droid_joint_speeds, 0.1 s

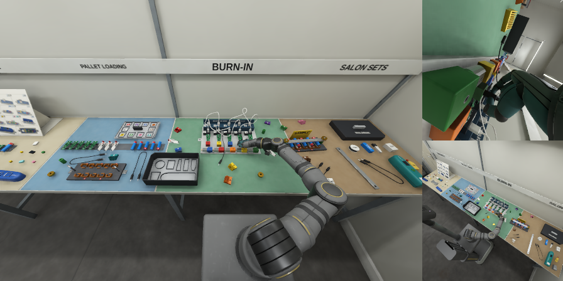R joints 67 95 76 81 -17 45 -162, 603 -29 44, 83 32 -46, -35 94 1, 3, tips 14 28 90, 15 50 92, 6 38 53. Torso joints 548. Base. Head 0 48. Camera 18 158 699, 67 0 -74, 0 -100 0

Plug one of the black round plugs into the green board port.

[0.03, -0.05, 0.01, 0.06, 0.01, -0.01, 0.04, 0.93, 0.009, -0.014, 0.001, 0.000, 0.000, 0.000, 0.000, 0.000, 0.000, 0.001, 0.000, 0.000, 0.00, 0.00, 0.00]
